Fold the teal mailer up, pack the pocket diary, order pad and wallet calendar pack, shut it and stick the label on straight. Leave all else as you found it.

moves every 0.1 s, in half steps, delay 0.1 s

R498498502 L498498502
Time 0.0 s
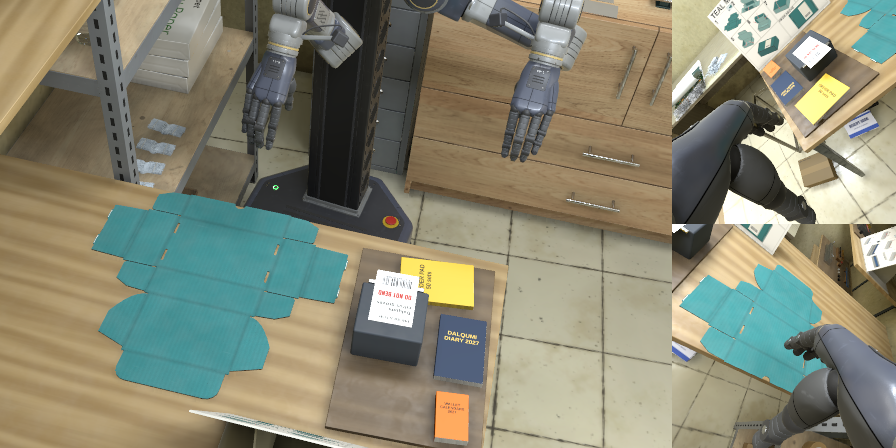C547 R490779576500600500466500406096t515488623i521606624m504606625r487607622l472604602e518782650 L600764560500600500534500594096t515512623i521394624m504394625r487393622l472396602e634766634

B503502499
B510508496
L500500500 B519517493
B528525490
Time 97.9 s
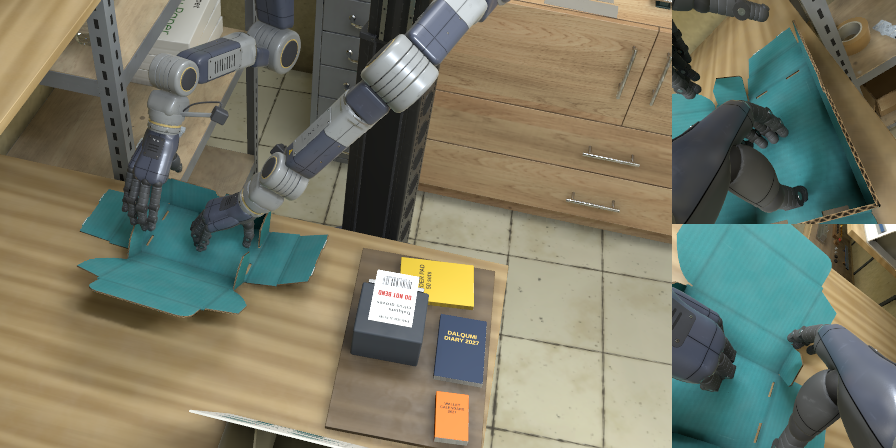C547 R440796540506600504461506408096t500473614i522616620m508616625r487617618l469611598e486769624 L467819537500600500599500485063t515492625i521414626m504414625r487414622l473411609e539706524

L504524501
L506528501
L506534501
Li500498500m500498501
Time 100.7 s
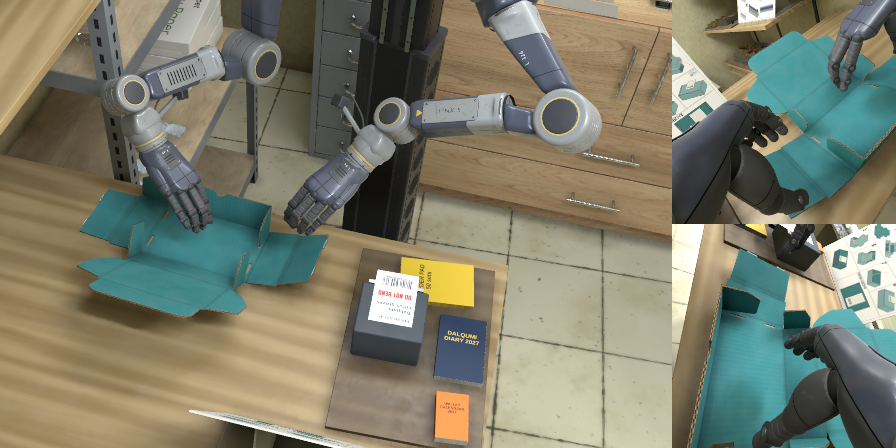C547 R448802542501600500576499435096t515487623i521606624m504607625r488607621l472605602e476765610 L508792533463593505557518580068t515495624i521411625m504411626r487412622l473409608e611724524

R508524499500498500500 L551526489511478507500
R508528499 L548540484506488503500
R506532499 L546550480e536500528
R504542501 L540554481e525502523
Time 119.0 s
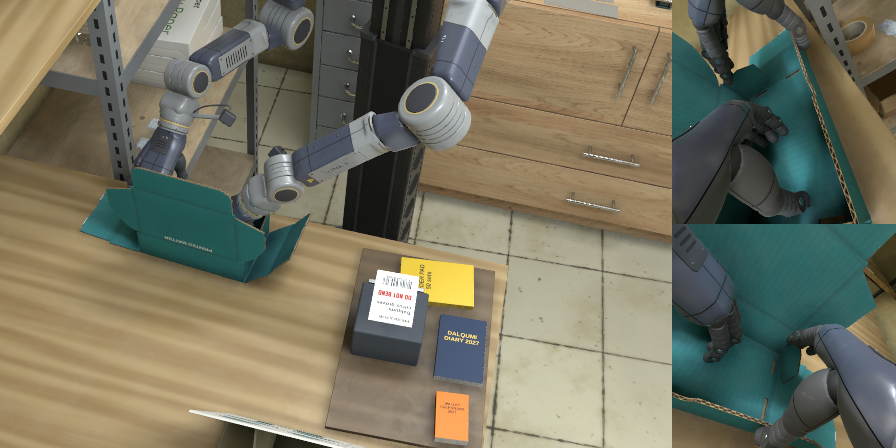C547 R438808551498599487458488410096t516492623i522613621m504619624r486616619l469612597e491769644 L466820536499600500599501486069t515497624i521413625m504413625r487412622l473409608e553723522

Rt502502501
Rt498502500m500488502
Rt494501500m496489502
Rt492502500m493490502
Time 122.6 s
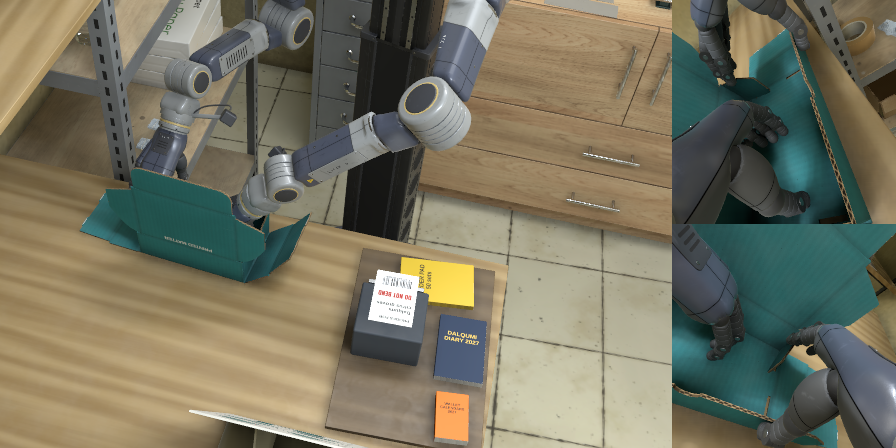C547 R439808551499599489458489410096t514497623i522613621m511620620r486616619l469612597e491769644 L466820536499600500599501486069t515497624i521413625m504413625r487412622l473409608e553723522

Lr500499500l500501501
R498510500 L510534503t500498501i500499500m500498501
R500512500 L510522503t500499501i500498500m500497501r500498500l500499500
R500512500 L510508503t500500501i500497500m500496501l500498499
Rm491494505 L508484503
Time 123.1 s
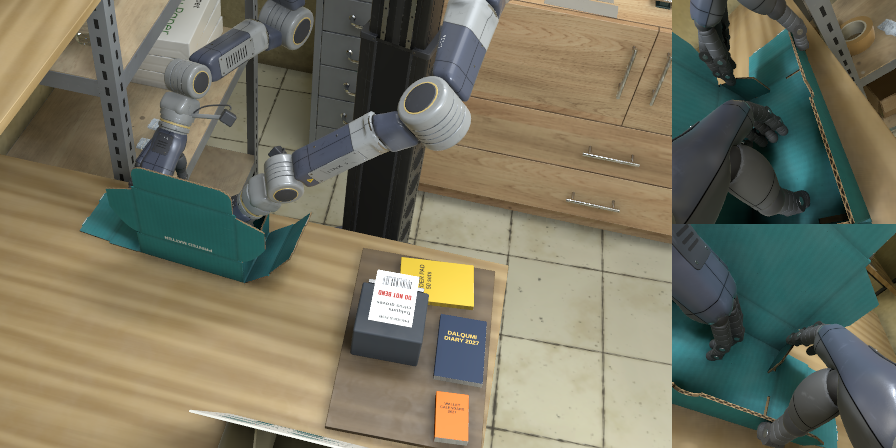C547 R439808551499599488458489410096t514497623i522612621m512620620r486616619l469612597e491769645 L467820536500600500599500486069t515495624i521411625m504412625r487410622l473409609e553721521

L506460501e498452484
Rm490494505 L504432499e503436479
Rm491492505 L506424503e518444480
Rm492488505 L506438501e516462486
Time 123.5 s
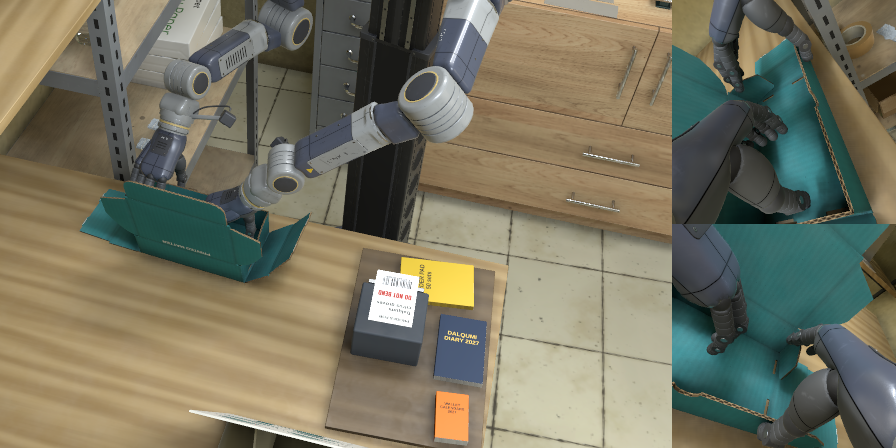C547 R438808551499599488458488410096t513497623i522613621m503624621r486616619l469612597e492769645 L468809536500600500599500485073t515497625i521410625m504409626r487410622l473411609e554709517

Rt500500499m495485505 L504458499e511472491
L500478502
hold
L500500502
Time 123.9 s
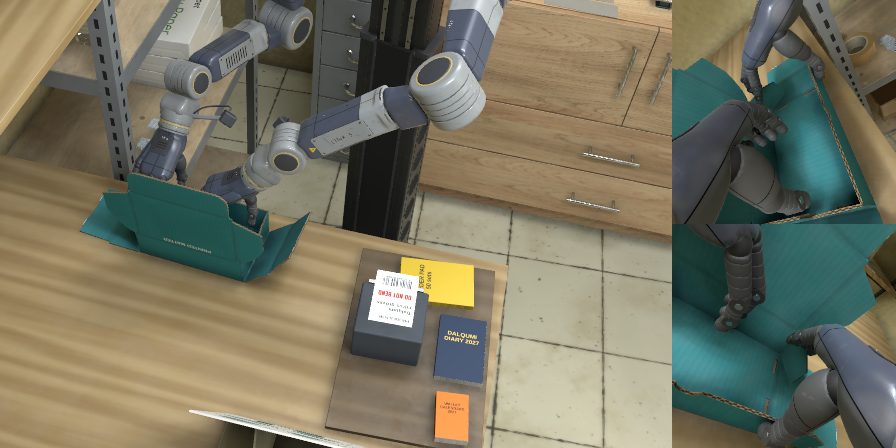C547 R438808551498599488459488410096t513496622i522613621m497622622r486615619l469612597e492769645 L468801536500600500599500486073t515497625i521410625m504409626r487410622l473411609e555705516

hold
hold
hold
L502500504
L503500506
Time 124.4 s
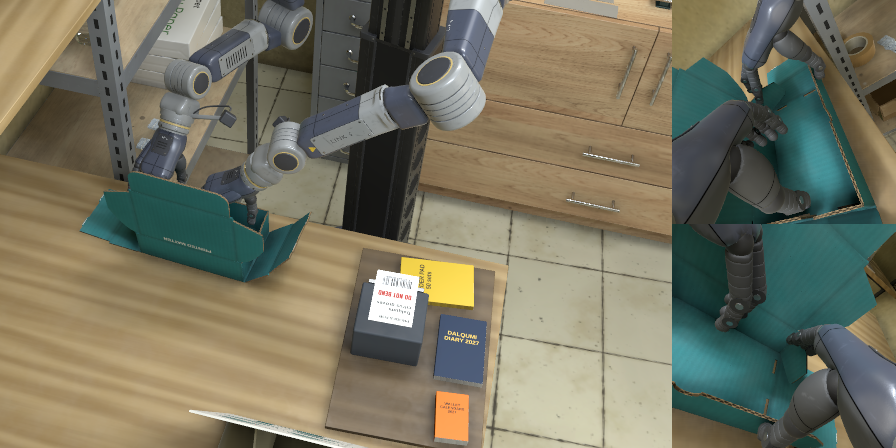C547 R438808551498599488458488410096t513496622i522613621m497622622r486615619l469612597e492769645 L468801536500600500599500485073t515497625i521410625m504409626r487410622l473411609e555705516

hold
L501500504
hold
hold
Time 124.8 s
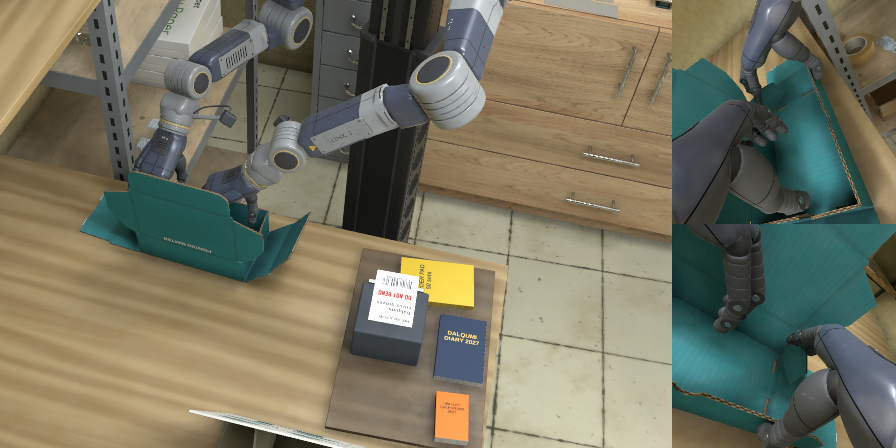C547 R438808551498599488458488410096t513496622i522613621m497622622r486615619l469612597e492769645 L469801537500600500599500485073t515497625i521410625m504409626r487410622l473411609e555705516

L512488498t500498500i500504500m500503500r500503500l499501500
L524472497t500490500i500512500m500512500r500511500l499508500
L543454492t500490500r500511500
L565446488t500490500i500505500m500505500r500505500
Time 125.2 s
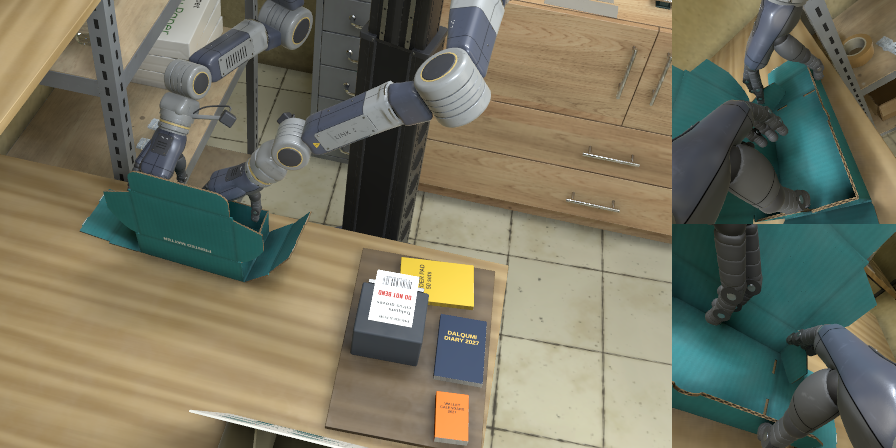C547 R438808551498599488458488410096t513496622i522613621m497622622r486615619l469612597e492769645 L472797536500600500599500485060t515492625i521417625m504416626r487416622l473417611e560699513

L581460483498498500500t500497500i500503500m500504500r500503500e583470483
L588482482498494500500t500497500e591486488
L592496480498494500500m500502500
L592502480496494501500t500489498i499507499m500504499
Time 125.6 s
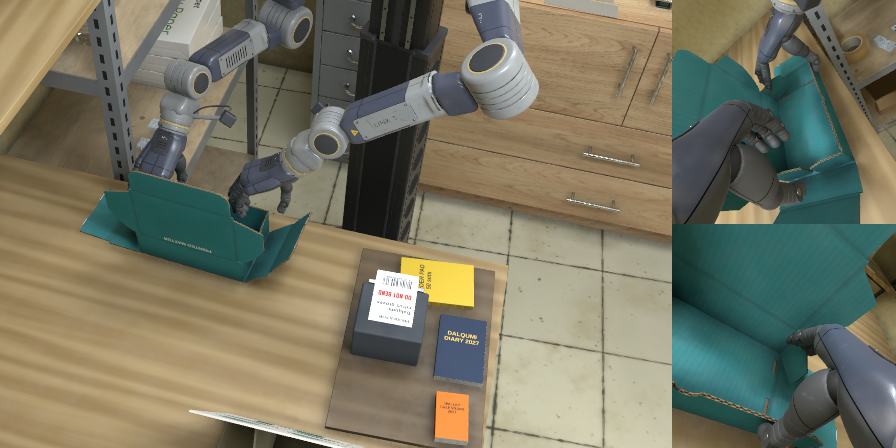C547 R438808551498599488458488410096t513496622i522613621m497622622r486615619l469612597e492769645 L490790532499600498599501488049t515486625i521422625m504422626r487421622l472420609e581694511

L592504480496494501500t500499500i499500500m500500499
L590506480496494501500i500499500
L584506481496494501500m500498500e577492518
L575510486498494500500e567492520
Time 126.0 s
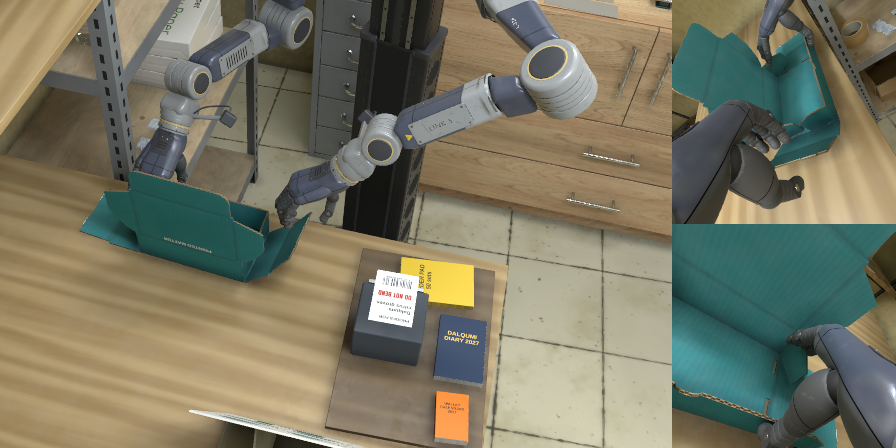C547 R438808551498599488458488410096t513496622i522613621m497622622r486615619l469612597e492769645 L511790527498600495600502493045t515483625i521423625m504422625r487421622l472420609e601694514

Re497500492 L547524492498496500500e542514515
L518540498e517538508
L500542502e502544504
L492536503e498540502
